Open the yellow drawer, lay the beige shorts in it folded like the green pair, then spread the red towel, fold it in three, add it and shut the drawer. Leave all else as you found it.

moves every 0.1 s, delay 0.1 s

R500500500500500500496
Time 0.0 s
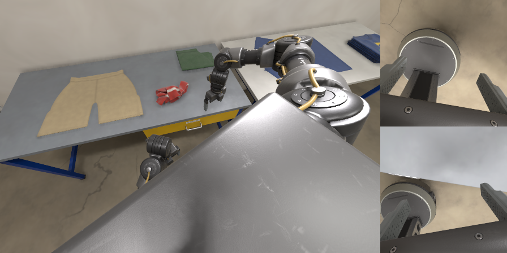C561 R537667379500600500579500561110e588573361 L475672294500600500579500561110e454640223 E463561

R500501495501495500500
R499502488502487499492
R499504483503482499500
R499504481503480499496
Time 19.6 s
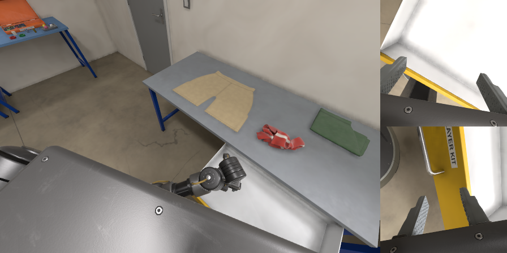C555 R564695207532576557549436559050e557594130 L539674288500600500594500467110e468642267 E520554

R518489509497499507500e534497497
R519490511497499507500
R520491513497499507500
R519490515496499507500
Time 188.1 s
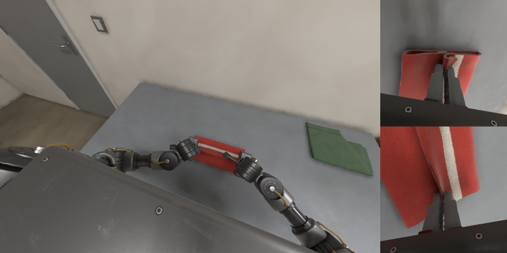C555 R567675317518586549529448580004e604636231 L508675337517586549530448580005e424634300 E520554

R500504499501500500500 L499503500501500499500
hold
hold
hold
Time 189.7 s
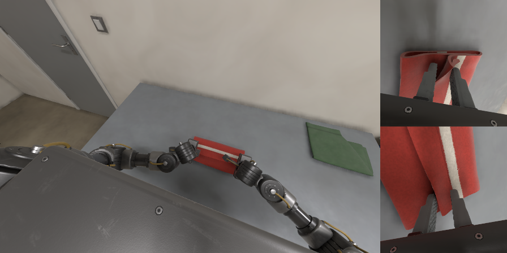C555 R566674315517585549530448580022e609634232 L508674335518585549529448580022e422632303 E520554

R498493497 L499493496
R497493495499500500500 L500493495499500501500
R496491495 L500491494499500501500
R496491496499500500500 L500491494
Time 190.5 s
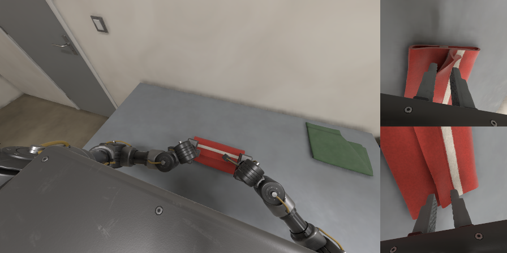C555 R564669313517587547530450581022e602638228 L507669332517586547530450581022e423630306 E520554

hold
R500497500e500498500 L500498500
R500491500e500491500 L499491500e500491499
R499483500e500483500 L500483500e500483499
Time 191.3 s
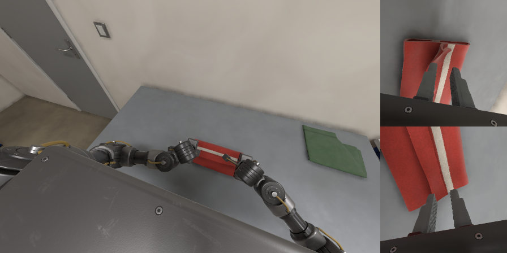C555 R564670313517587547530450581022e602638228 L507669332517586547530450581022e422631306 E520554

hold
hold
hold
R500500501499500500500 L501499501
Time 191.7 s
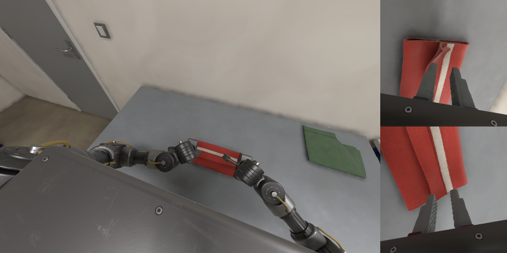C555 R564670313517587547530450581022e602638228 L507670332517586547530450581022e422630306 E520554

R500502508496500501500 L506501506496500502500
R500505515492501502497 L510505512492500505497
R500506518489501503500 L511507513490499506500
R501506518488501503500 L511507514490499505500
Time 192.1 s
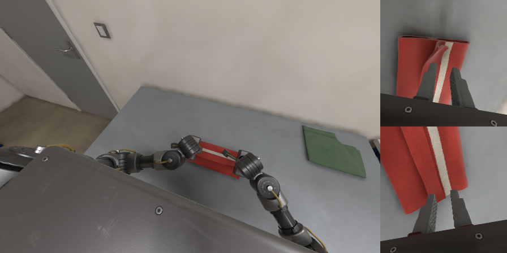C555 R564671317515590540531457585022e592641228 L510671335514590540532457585020e429636298 E520554

R501507517489500502500 L511507513490500505500
R500507517489500502500 L510508512490500506500
R500507514489501502500 L510507511490499506500
R500507512489501502497 L508507509490499505500
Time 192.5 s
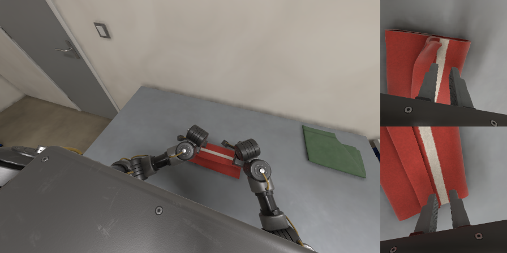C555 R564674324512596524533473591019e575643236 L514674340506596527534473590019e444640292 E520554

R500507510489500502500 L507507508490500505497
R500507509489500503500 L506507506490500505500
R500507507489501503500 L505507504490499506500
R499507504489501502500 L503507503490499506500
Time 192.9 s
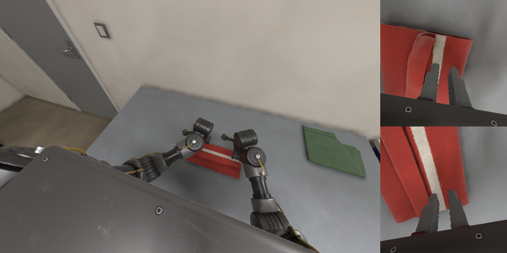C555 R564677328508599508534490593016e568640247 L517677343499599512535489593016e457638292 E520554

R499507502489500502500 L502507502490500505500
R499507500489500502497 L501507500490500504500
R499508500493500502500 L500508499494500503500
R500508500 L500509499498500502497
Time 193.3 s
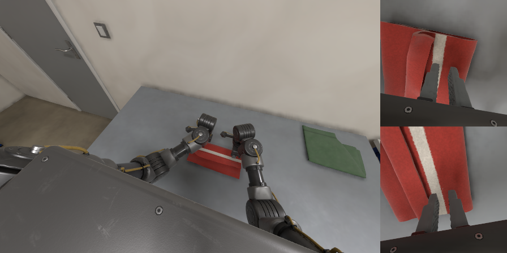C555 R564680328505600493534505594016e565637255 L518680344492600497534505594016e466635295 E520554

R500509499 L500509500500500500497
R500509499 L500509500
R500510500 L500509500
R500510500 L500510500
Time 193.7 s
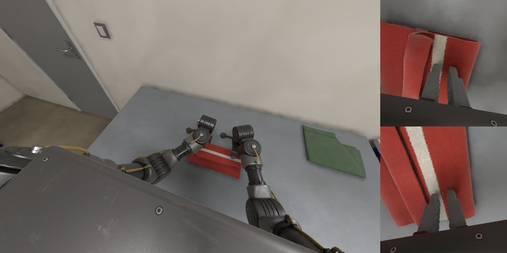C555 R564684329504600492534506594013e565636256 L518684344492600497534506594013e467635294 E520554

R500506500
hold
hold
L500502500
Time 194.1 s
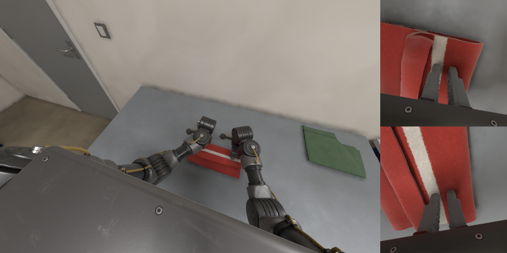C555 R564686329505600492534506594013e566636256 L518686344492600497534506594013e468636293 E520554

hold
R500502498501500500513 L499501498500500500513
R499501496 L498501495501500500500
R498501494501500499525 L497502493502500500525
R497501492501500499500 L497501493
R497501493501500500524 L497501494500500500520
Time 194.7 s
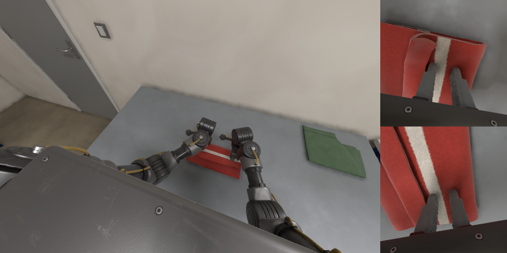C555 R563686327505600493534505594026e566637254 L517686342492600498535504594030e466636292 E520554

R498502493500500500500 L497502494500500500500
R499502493500500500513 L497502493500500500513
R498501493 L496501492
R498501492499500500513 L496501493499500500513
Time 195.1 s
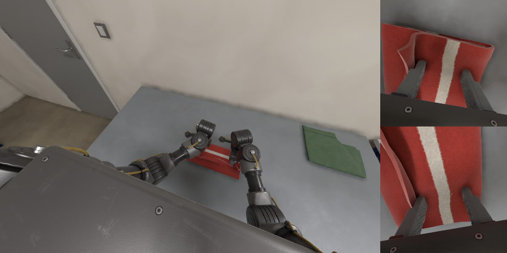C555 R562686324505600495534503594061e565639250 L516686340492600499535504594061e464638291 E520554

R497501492 L497501493
R498501493499500500513 L498501494499499500512
R498501493 L497501493499499501500
R499501494 L497501494
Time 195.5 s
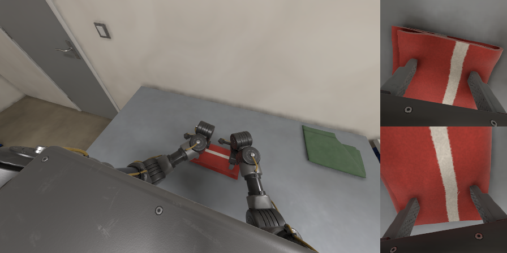C555 R561686322505600494534504594086e565640248 L515686337492600498534504594085e462639289 E520554

L498501496
hold
hold
hold
R500497499 L499497499
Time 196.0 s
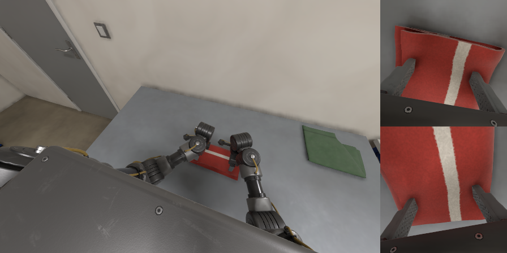C555 R561686320505600494534504594086e565640247 L515686336492600498534504594086e461639289 E520554

R500492499 L499493499
R500491500 L499492500
R500493500500500500494 L500493500500500500494
R499496499502500500500 L500495499502500499495
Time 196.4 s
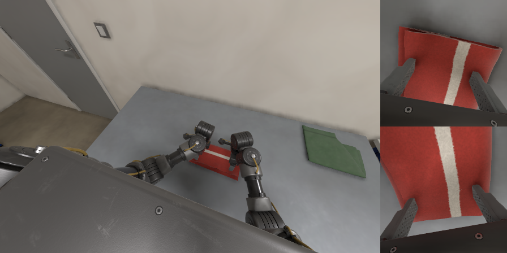C555 R561683320505600494534504594086e564640247 L515683335492600498534505594086e460639290 E520554

R498498498504500500489 L500497498503500497489
R498499495505500500500 L499499496504500496500
R497498492506500500494 L498499493504500496492
R495499489506500500500 L497499491505501496500
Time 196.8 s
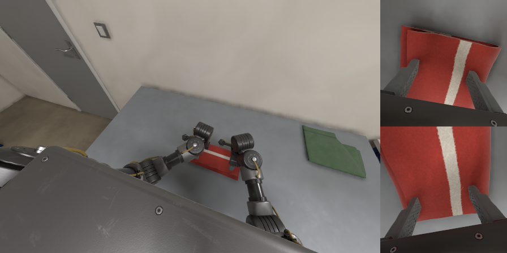C555 R560682319505600499534499594070e564641244 L514682334496600503534499594070e458640289 E520554

R494499487506500500494 L496499489505501496494
R494500484505500500500 L496500487504500497500
R493500482505500500495 L495500485504500497495
R492500480506500500500 L495500483504500496500
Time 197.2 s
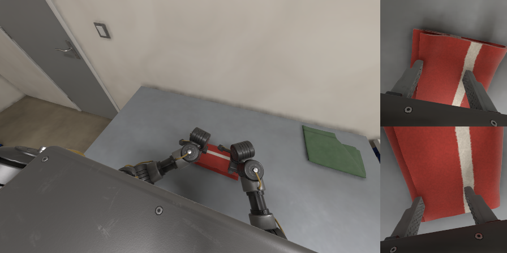C555 R558682313505600507534491594058e565644235 L513682329501600509534491593058e451642285 E520554

R492499480506500500500 L494500483504500496500
R495500486 L496500488
R498500495
hold
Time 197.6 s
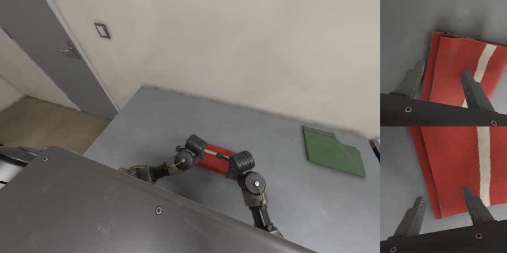C555 R555682307506599514534485593058e568645226 L511682324505599514534485593058e444643282 E520554

hold
hold
R500504500 L500503500
R500508500 L500507500
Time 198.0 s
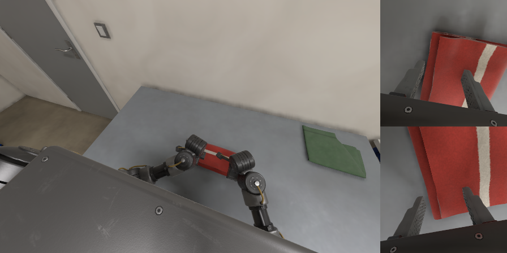C555 R555682306505599514534485593058e567645225 L511682324505599514534486593058e443643282 E520554

R500510500 L500510500
R500508501 L500509500
R500507500 L500506500
R500505500 L500504500
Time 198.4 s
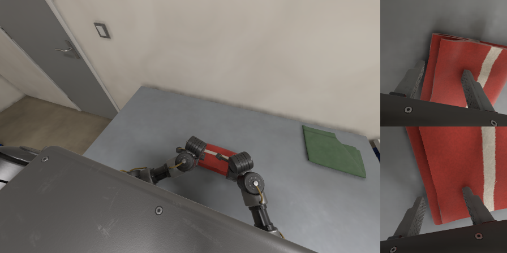C555 R555686307505599513534485593058e568645225 L511686324505599513534486593058e444643279 E520554

R500504500 L500504500
R500503500 L500504500
R500503500 L500503500
L500502500
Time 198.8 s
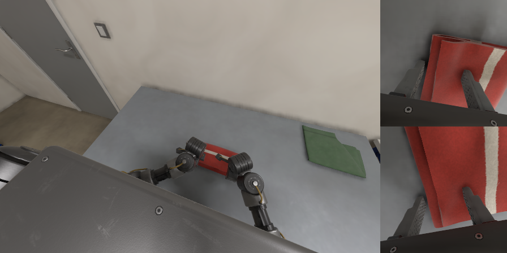C555 R555687307505599514534485593058e569645225 L511687324505599514534486593058e445644278 E520554

R500502500
L500501500
R500501500
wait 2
R501501502501500500493 L500501502501500500493
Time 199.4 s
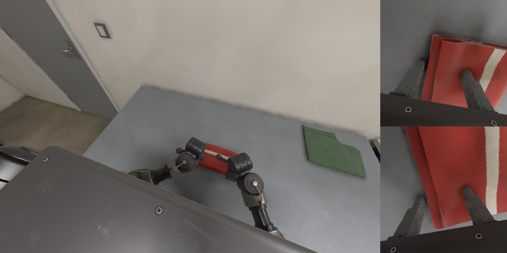C555 R555688307505599514534485593058e569645225 L511687324505599514534485593058e445644278 E520554

R501501503502500500486 L501501503502500499486
R502501504502500499500 L502501504502500499500
R502501504502500499490 L502501504502500499490
R502501504503500499490 L502500505503500499490
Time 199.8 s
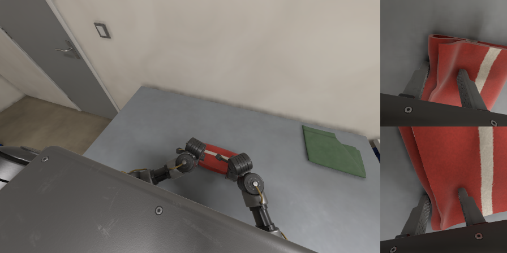C555 R556688308506598517534482592040e570645225 L512687325506598516534482592038e444644278 E520554

R502501504503500499490 L501501504503500499493
R502500504504500498500 L501501504504500498500
R502501505505500498492 L501501504505500498493
R502501505506500498500 L502501505506500498500
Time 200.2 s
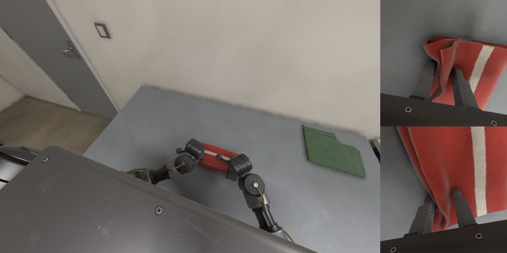C555 R556687310508597522534476591024e575645225 L512687327508597522533477591023e443644279 E520554

R502501504506500498493 L502501505506500498492
R502500505506500498500 L502501504506500498500
R502500504505500498493 L501501503505500498493
R502500504503500499500 L501500504
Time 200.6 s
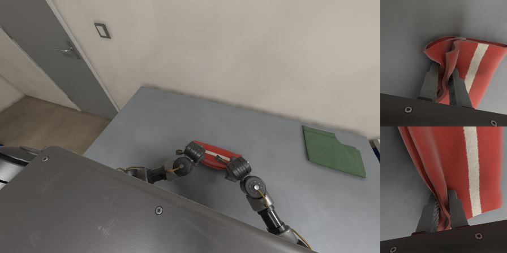C555 R557687311511595530533468589013e584644225 L513687329511595530532468589014e439643281 E520554

R502500504 L502500504
L501500503
hold
hold
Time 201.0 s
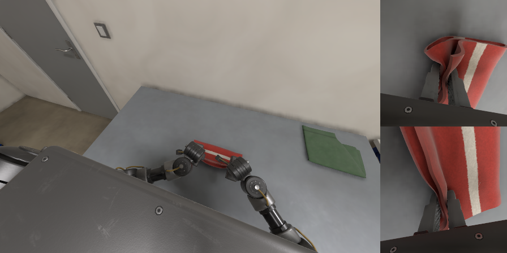C555 R558687312512594532533466588012e586643226 L513687330511594532532467589014e439643282 E520554

R500500501500500500490 L501501501501500500490
hold
L500501501
R500501500500500500497 L500501500499500500494
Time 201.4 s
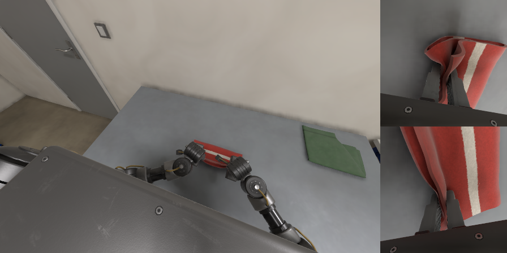C555 R558687313512594532533466588010e586643226 L513687330511594532532466588012e439643283 E520554

R500501500500500500495 L500501500499500500494
R500501500500500500495 L500501500500501500494
hold
L499502500500500500500
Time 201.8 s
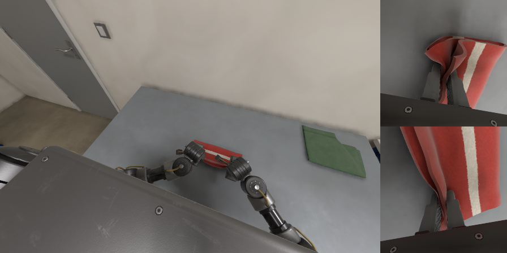C555 R557687313512594532533466588010e586643226 L513687330512594532532466588012e439643282 E520554

hold
hold
L500501500
hold
hold
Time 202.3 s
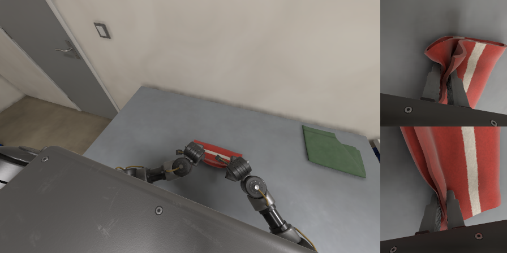C555 R557687313512594532533466588010e586643226 L513687330512594532532466588012e438643282 E520554

hold
R500498501 L500499501499500501500
R501495502499500500500 L500496502
R501492503498500501500 L501493503498500501500
R501490503 L501491503
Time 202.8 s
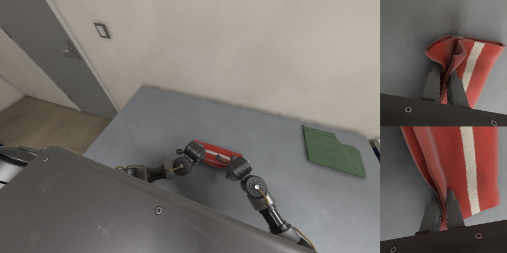C555 R558686313512594532533466588010e585643227 L513686330511594532532466588011e439642283 E520554

R501489503499500500500 L501489504498500500500
R502487504499500500500 L501487504
R502485506 L503485505
R502483506 L503483507
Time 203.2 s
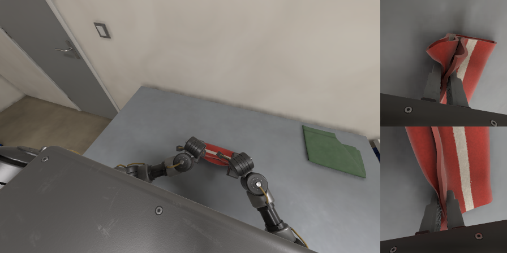C555 R558681314511595529533469589010e580644227 L514681331511595529532469589010e440642285 E520554

R503480507501500499500 L502481508
R503479507 L503479508501500500500
R503479507 L503479506
R502479506501500500500 L502479505501500500500
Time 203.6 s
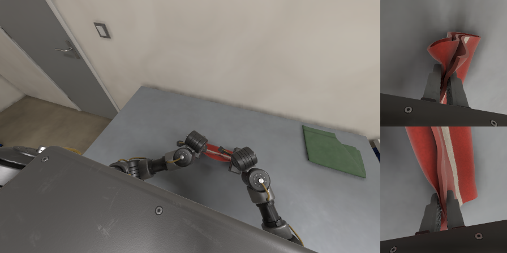C555 R559674317511595530533468589010e577644230 L515674334511595530532468589010e441640291 E520554

R501480504502500499500 L501480503501500500500
R501482503 L500482501502500499500
R502483503502499499500e504498506 L501483500502500499500
R501483502503499499500 L501483501502499499500
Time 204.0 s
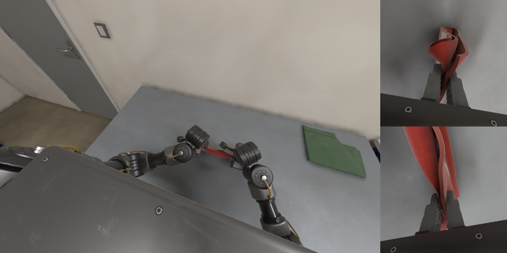C555 R560666319512594532533466588010e576643233 L515665336511594532532466589010e441637297 E520554

R501483501 L501483501503499499500
R501484502502499499500 L500483501
R501484502503499499500 L500484501502499499500
R501486501 L500486501502499499500
